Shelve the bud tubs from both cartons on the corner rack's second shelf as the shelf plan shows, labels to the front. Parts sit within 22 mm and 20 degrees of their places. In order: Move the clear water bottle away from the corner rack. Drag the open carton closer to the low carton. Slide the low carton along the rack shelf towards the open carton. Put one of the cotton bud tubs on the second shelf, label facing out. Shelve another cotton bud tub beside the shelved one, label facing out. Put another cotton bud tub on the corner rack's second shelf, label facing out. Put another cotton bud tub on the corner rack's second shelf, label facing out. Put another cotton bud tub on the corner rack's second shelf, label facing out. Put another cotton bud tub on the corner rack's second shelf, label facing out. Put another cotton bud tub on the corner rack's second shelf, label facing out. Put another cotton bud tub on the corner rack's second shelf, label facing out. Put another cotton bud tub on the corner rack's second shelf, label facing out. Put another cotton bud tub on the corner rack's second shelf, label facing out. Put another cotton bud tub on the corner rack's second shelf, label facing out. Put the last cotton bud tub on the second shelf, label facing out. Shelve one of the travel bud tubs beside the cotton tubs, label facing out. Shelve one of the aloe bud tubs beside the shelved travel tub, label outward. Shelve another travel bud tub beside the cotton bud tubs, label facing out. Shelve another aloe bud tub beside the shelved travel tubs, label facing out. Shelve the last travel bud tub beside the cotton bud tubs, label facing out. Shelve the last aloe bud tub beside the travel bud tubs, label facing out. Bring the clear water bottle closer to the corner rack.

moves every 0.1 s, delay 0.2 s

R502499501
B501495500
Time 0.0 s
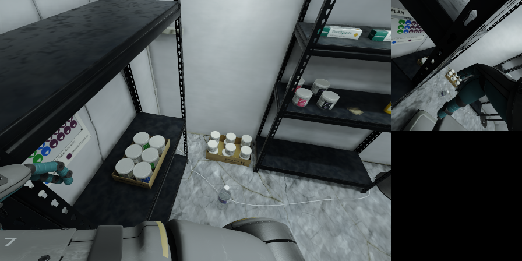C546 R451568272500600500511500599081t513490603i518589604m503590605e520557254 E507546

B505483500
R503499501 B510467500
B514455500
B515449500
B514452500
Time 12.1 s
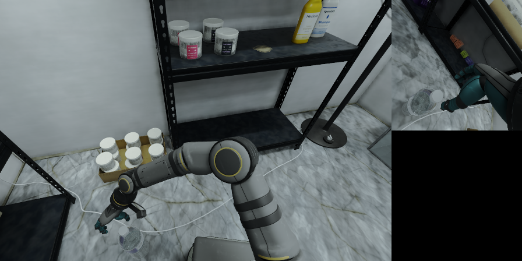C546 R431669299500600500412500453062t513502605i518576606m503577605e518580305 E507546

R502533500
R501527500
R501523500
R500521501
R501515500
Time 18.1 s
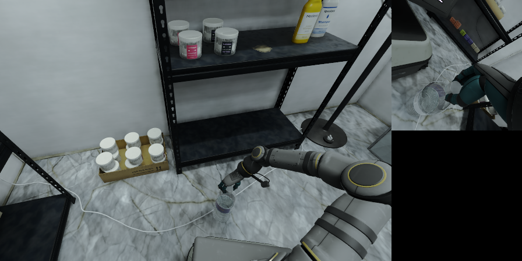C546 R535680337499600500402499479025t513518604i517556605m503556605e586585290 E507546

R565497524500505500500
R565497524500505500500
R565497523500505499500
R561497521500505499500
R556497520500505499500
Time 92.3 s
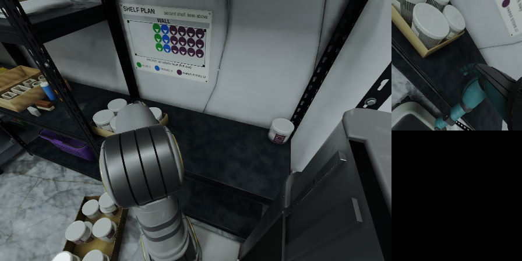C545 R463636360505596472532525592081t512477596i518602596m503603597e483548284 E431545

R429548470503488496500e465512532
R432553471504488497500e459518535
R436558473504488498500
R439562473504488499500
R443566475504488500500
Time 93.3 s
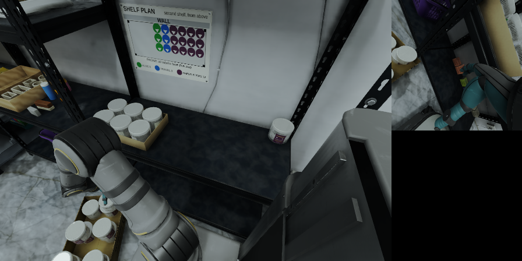C545 R412679338520597486502514599081t512477596i518602596m503603597e449566304 E431545

R459578485504486507500
R460578486504485508500
R460578487504484510500
R460577488503483511500e476575483
R462571489502482512500
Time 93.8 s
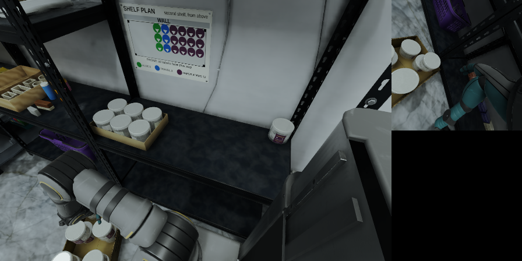C545 R395709331516599495483508598081t512477596i518602596m503603597e430590303 E431545

R466562491501484511500
R474545494501487509500
R484527498
hold
hold
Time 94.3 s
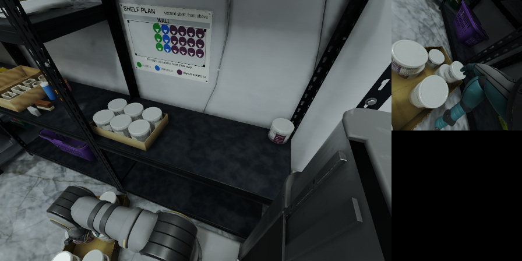C545 R381736327503600499462502592081t512477596i518602596m503603597e424617297 E431545

hold
hold
hold
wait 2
R500499501
hold
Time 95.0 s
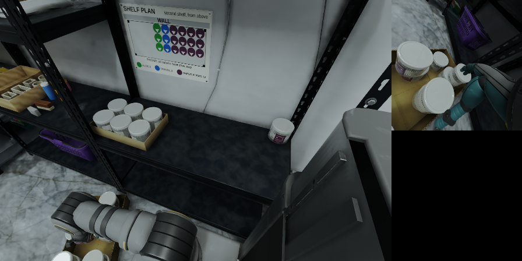C545 R379739327500600500459500591081t512477596i518602596m503603597e424621296 E431545

hold
R500514500
R500528500
R500539500
R500540500
R500535500
R500528500t501502502i500498502m500497502
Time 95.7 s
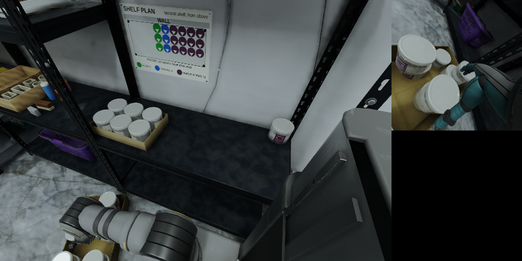C545 R379747327501600500459500591081t512477596i518602596m503603597e425628296 E431545

R500518501t501505503i500496503m500495503
R500510500i500495503m500495503
Rt500503502i500494504m500495503
Ri500495503m500496503
Rt500501501i500495503m500496503
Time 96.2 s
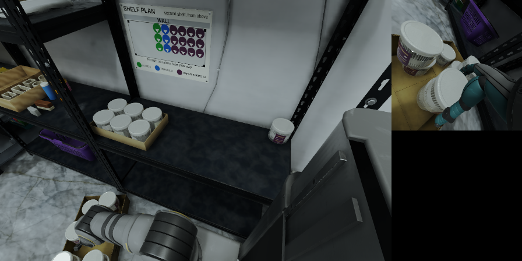C545 R379757327501600500459500591081t513481598i518598599m503598600e429641295 E431545

Rt500502501i500499500m500495503
Rt500503501i500501499m500495502
Rt500504502m500495502
Rm500495501
Rt500503502m500496501
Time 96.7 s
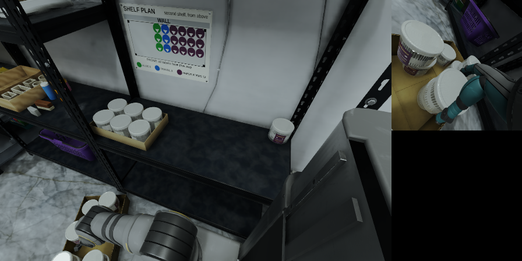C545 R379757327500600500459500591081t513484600i518594601m503592604e429641295 E431545

Rt500504502i500501500m500501500
Rt500503501i500498501m500498501
Rt500509502i500494502m500495501
Rt500514503i500491503m500491501
Rt500514503i500492503m500491501
Rm500490501
Rt500513503
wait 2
R500495499
R501488499
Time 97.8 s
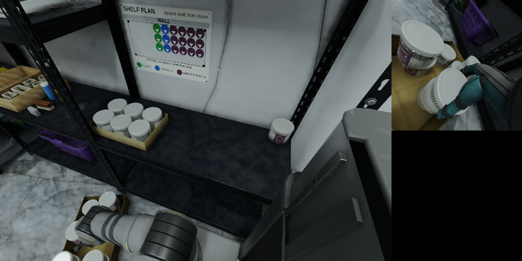C545 R379757327500600500459500591081t513489603i518592602m503588605e429641295 E431545

R500476500
R500464500
R500451501
R501444501500500500500
R501445500
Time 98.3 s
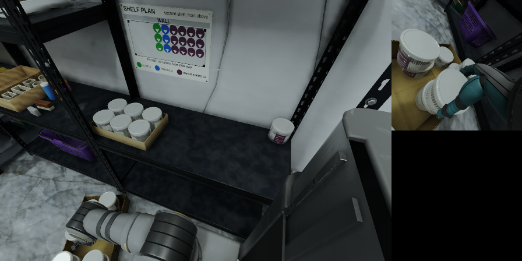C545 R379749327500600500459500591081t513490603i518592602m503589605e426634295 E431545

R501452500
R501468500t499512502i499493502m502490501
hold
hold
R500498500
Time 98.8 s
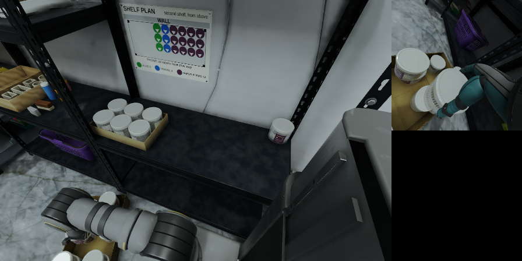C545 R379731327500600500459500591081t513490603i518592602m503590605e423613295 E431545

Rt498510502m501488501
hold
R504490503500503500500e502490505
R512473509500509499500
R521452516501515498500
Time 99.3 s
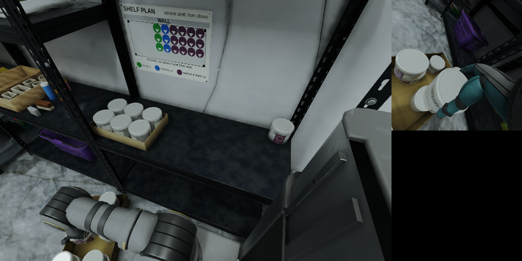C545 R379730327500600500459500591081t513490603i518592602m503590605e423612295 E431545

R528435520501520498500
R532425521501521497500
R534419521500521498500
R535417521500520498500
R536417521500519499500
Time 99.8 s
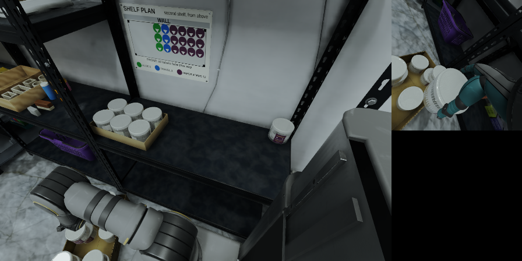C545 R387710333502600501479500598081t513490603i518592602m503590605e427595298 E431545

R536417520500519499500
R538418520500518499500
R539419520499517499500e555449496
R542420521499517499500
R544422522499517500500
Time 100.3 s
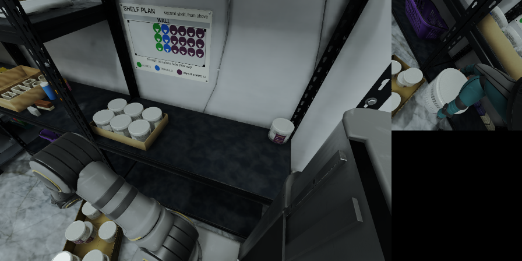C545 R401677341503600500504500600081t513490603i518592602m503590605e443569299 E431545

R547424523499516500500
R551427525499516500500
R554430526499516500500t499511502i498493502m502488501
R559434528499516500500
R563439529499516500500
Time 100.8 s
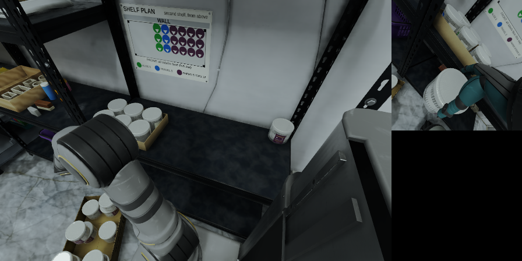C545 R419648350502600499526501597081t513490603i518592602m503590605e465553293 E431545

R567445531499516500500
R570452532499516500500
R574459533499516500500
R577466534499516500500
R580474534499516500500
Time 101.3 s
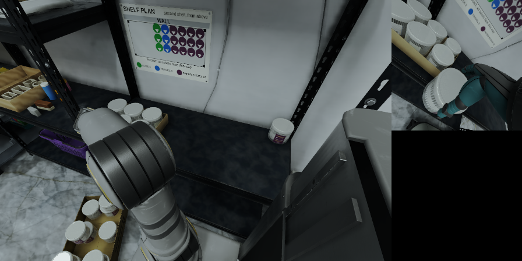C545 R444625362501600497546502589081t513490603i518592602m504590605e480548284 E431545

R582481535499515500500
R583488534499514499500
R584494534500514499500
R585500534500514499500
R585505533500513499500
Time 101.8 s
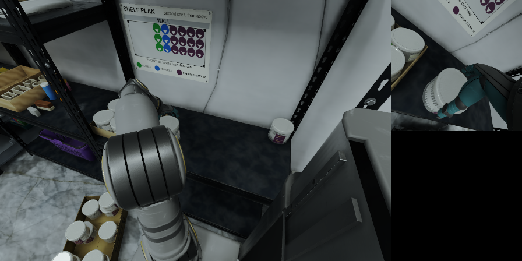C545 R472617374499600495562504578081t513490603i518592602m504590605e485548283 E431545

R585509532500512499500
R585512531500512499500
R585515529500512499500
R585518528501511499500
R585520526501511499500
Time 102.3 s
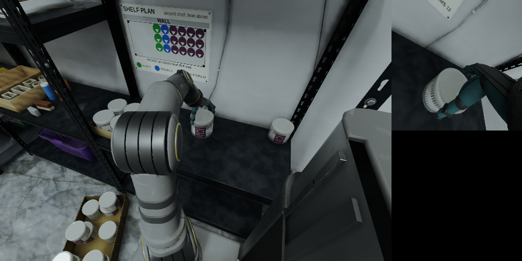C545 R509619388499600494576505565081t513490603i518592602m504590605e483550295 E431545

R585521524502510499500
R586521522503510499500t498509501i499492502m501488501
R586521520504510499500e535532541
R584522518504509499500e540535537
R578524518504507498500e543539533
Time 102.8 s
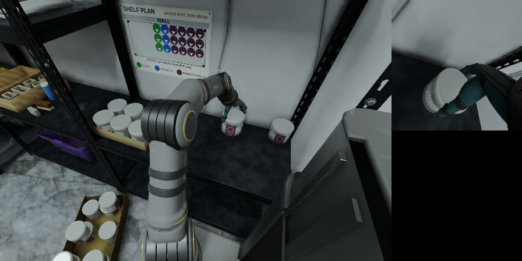C545 R543627398499600496585503553081t513490603i518592602m504590605e488559313 E431545

R566526518503505499500
R552528518
R536527516
R522524513
R512518508
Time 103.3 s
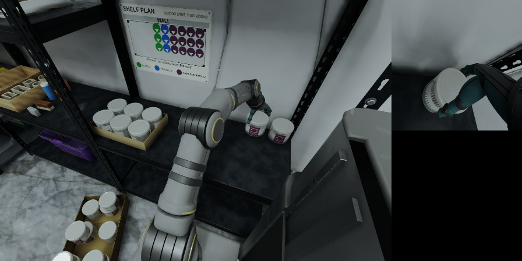C545 R571636405500600499589501546081t513491603i518592601m504590605e503573326 E431545

hold
hold
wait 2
Rt499504501i500496502m500493501
R499500501t500499500i500499500m500500501
Ri500501500m500501500
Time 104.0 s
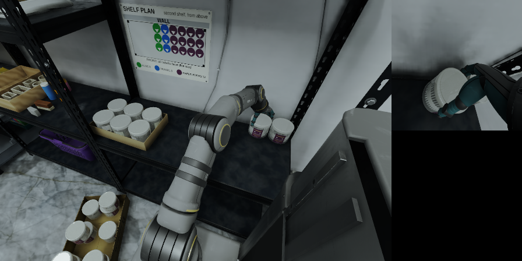C545 R575642408500600500589501546081t513490603i518593601m503591605e509581330 E431545

Rt500499500i500501499m500501499
Rt500499500i500502498m500502498
Rt500499500i500502498m500503498
Rt501493496i500511493m500509494
R500498500t501489493i500511493
R500489500t499491494i500508496m500504497
R499479499t500498498i500502499
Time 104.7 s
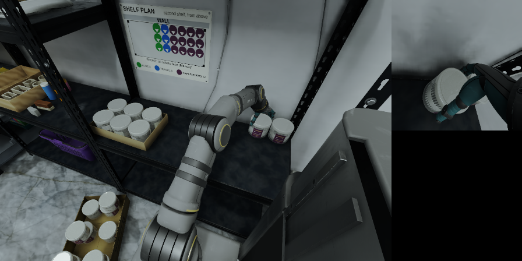C545 R575642408499600500589501546081t513483601i518601596m503598601e509581330 E431545

R494470496t500500499i500501499m500501499
R488468493t500499499i500501499m500503498
R483469490i500500501
R482474489i500498502
R487482491i500496503
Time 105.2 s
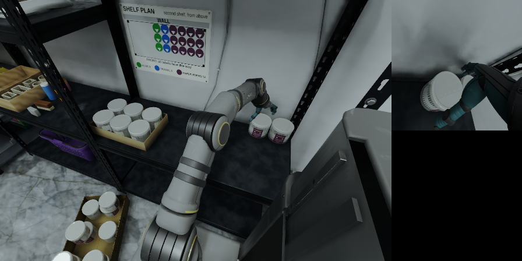C544 R576632408500600500589500546081t513477596i518606593m503602598e510577330 E431545

hold
hold
R498499499
hold
hold
hold
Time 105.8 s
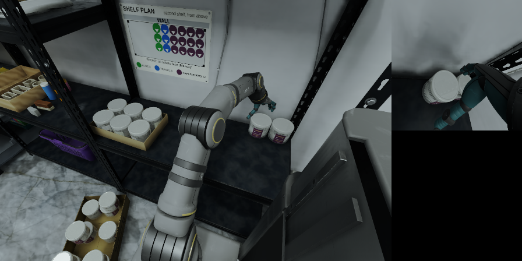C545 R570628404500600500589501546081t512476595i518602596m503603597e504572325 E431545

hold
hold
R499499501
hold
hold
R499499500
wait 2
B504500500
B516500500
R498499500 B532500499
R497499501500500499500 B546500499
R498499500 B553500499
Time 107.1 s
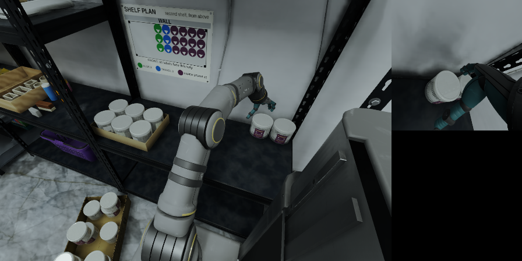C545 R567628405499600500589501546081t512476595i518602596m503603597e503572325 E431545

B551500499
B542500499
B527500499
hold
hold
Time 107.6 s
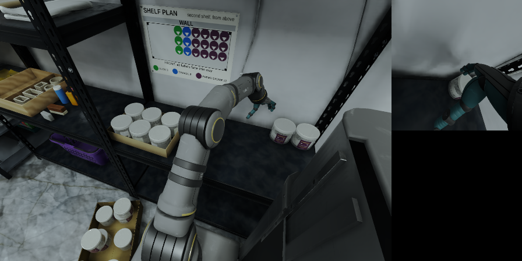C545 R566627404500600500589500546081t512476595i518602596m503603597e502571324 E431545

hold
hold
hold
R479499499498493500500
R458497497497486500500
R435495494496479500500
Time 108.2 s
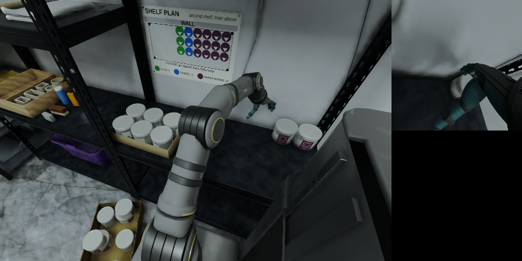C545 R573627401500600500590500544081t512476595i518602596m503603597e506571324 E431545

R422492490495475500500
R415490486495473500500
R413487482495472500500
R413485478495471501500
R414484475496472501500
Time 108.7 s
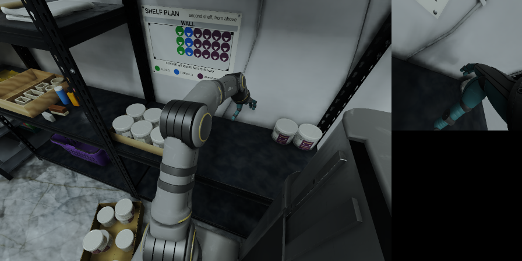C545 R551625399501600495576502565081t512476595i518602596m503603597e497560314 E431545

R415485472496472501500
R415486471497472501500
R415488470497472501500
R416489469497472501500
R416492468497473502500
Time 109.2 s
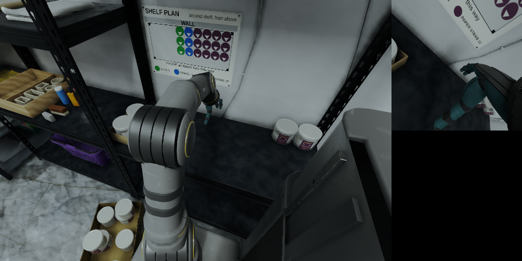C545 R521620391503600491549506587081t512476595i518602596m503603597e489550296 E431545

R416495467497473502500
R416501467497472502500
R416505466497472502500
R417512467497472503500
R418518467496473503500
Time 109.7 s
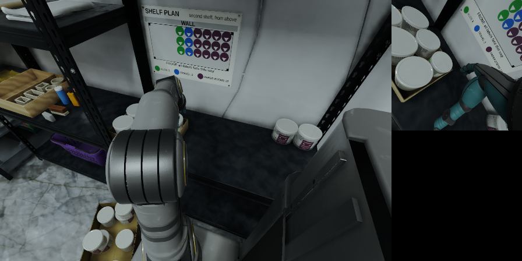C545 R485617378506599490510510599081t512476595i518602596m503603597e488547281 E431545

R421527468496473503500
R424535470496474503500
R428544472497475503500
R433552475497476504500
R439560478497478503500
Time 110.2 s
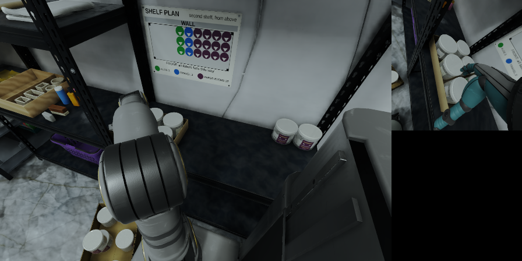C545 R453624366507599488473514595081t512476595i518602596m503603597e487547279 E431545

R445567481498480503500
R451573484498483503500
R457578487499485503500
R463581490499487504500
R467583493500488504500
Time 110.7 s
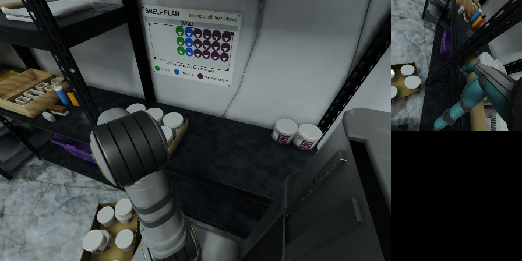C545 R429647357507599487445515582081t512476595i518602596m503603597e478550293 E431545

R472585495500490503500
R475587497501491503500
R478588498502493503500
R480589499503494503500e461567537
R482589500504495503500e462573529
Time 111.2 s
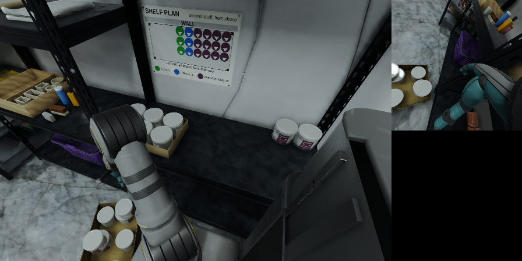C545 R416680354506599487432514572081t512476595i518602596m503603597e464564314 E431545

R483589500505496503500e464577521
R483589499506497503500e467582513
R484587499507497503500e470585504
R485578499508498503500e476577496
R488564499507499503500
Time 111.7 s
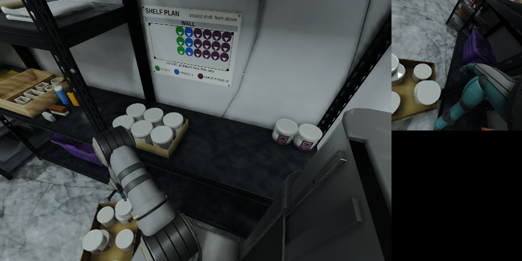C545 R408714354503600492426508567081t512476595i518602596m503603597e450592326 E431545

R492542499
hold
R499508501502500501500
hold
hold
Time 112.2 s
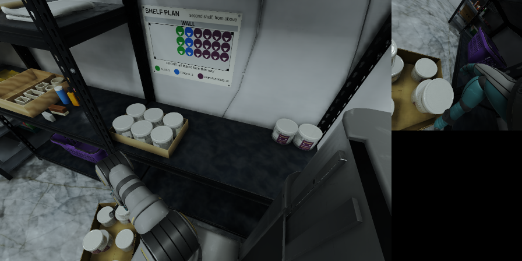C545 R403737353500600499425501566081t512476595i518602596m503603597e443615324 E431545

hold
R500514500
R500529500
R500540500
R501541500
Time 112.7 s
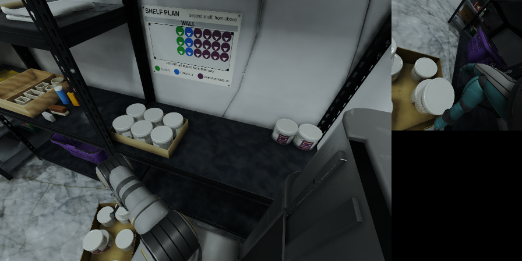C545 R403738354500600500425500566081t512476595i518602596m503603597e443617324 E431545

R501535500
R501527500t500502501i500497502m500497502
R500517500t500504503i500495504m500494504
R500510500
Rt500503502i500494503m500495503
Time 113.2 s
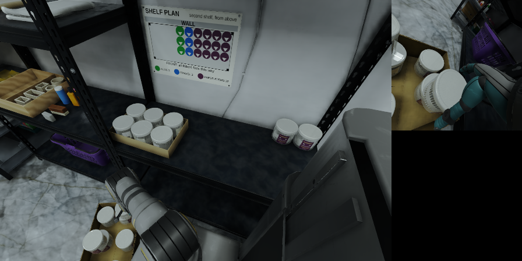C545 R403754354500600500425500566081t512477596i518601597m503602598e445632322 E431545

Rt500502501i500492504m500495503
Rt501503502i500496503m500495503
Rt500503502i500501500m500495503
Rt500503501m500494502
Rt500501500i500500499m500494501
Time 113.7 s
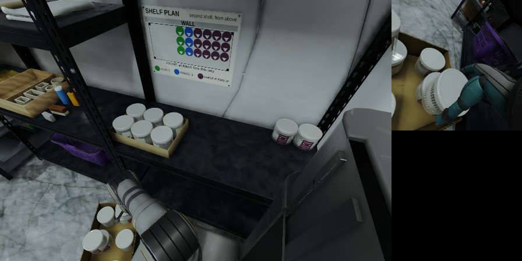C545 R403755354500600500425500566081t513482599i518594602m503593604e445635321 E431545

Rt500498499i500500499m500495501
Rm500494500
Rt500498499i500501499m500495500
Ri500502498m500495500
Rt500506502i500493503m500500501
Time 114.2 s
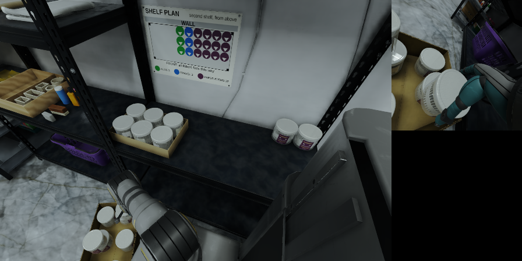C545 R403755354500600500425500566081t512481599i518594602m503586605e445635321 E431545

Rt500513505i500489504m500499501
Rt500518505i500487504m500496500
Rt500517505i499488504m500493500
Rt500514504i499487504
Rt499512503m501491500
hold
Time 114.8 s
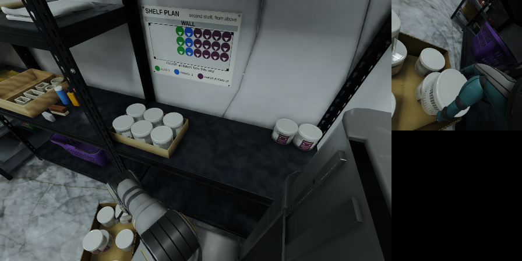C545 R403755354500600500425500566081t513486601i518592603m503585606e445635321 E431545

R500500500
R500495500
R500488500
R500478500
R500467500
R500455500
R500446500
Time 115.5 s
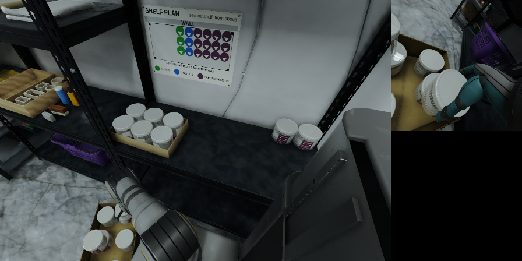C545 R403752354500600500425500566081t513486601i518592603m503585605e445632322 E431545

R500447500
R500454500t499512502
R500470500
R500483500
hold
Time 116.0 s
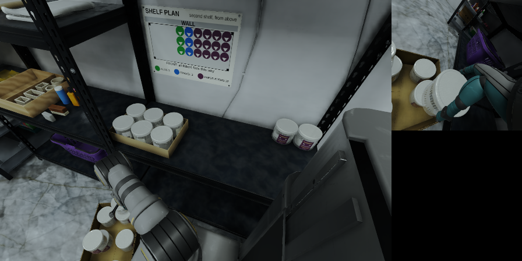C545 R403734354500600500425500566081t513486601i518592603m503585605e443612324 E431545

hold
hold
R500500500t498510502
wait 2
R500501500
hold
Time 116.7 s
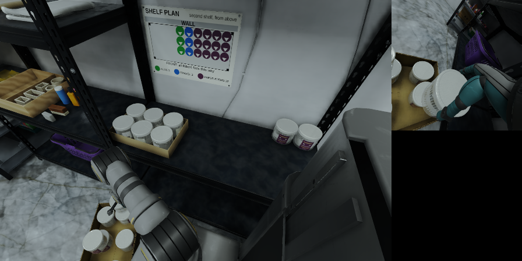C545 R403730354500600500425500566081t513487601i518592603m503585605e443608324 E431545

hold
hold
hold
R506480502498501499500
R512459505496503498500
R518435507494505497500t498509502
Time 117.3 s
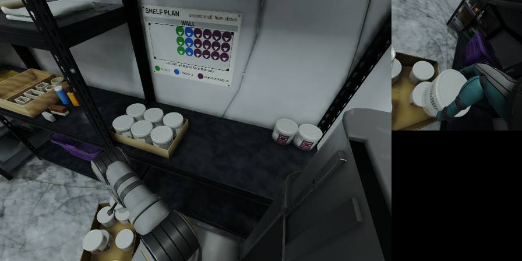C545 R403730354500600500425500566081t513487601i518592603m503585605e443609324 E431545

R523423506492506497500
R525416504492507497500
R528413501493508497500
R529412498495508497500
R530412496496509497500
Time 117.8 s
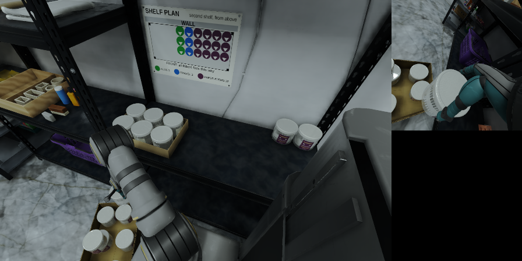C545 R411705355503600492430508571081t512486601i518592603m503585605e451587324 E431545

R532413495496510497500
R534414495497511497500
R538416495497512497500
R541417495498513497500
R545420496498515497500
